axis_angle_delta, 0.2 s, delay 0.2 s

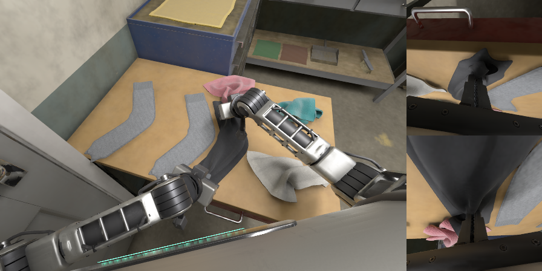R 516 -187 823, 57 7 -82, -11 99 1, 3. L 289 -57 823, 41 -40 -82, 69 72 0, 3. Base. Head -12 57. Camera 108 -14 1339, 53 -11 -84, -20 -98 0

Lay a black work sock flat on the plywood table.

right position: 0.0 0.1 0.0; rotation: -0.75 0.46 -0.47 0.1; gripper: 1.3
left position: 0.0 0.0 0.0; rotation: 0.01 0.54 -0.84 0.1; gripper: 1.8
base: 0.0 0.0 0.0
head: 0.1 0.0
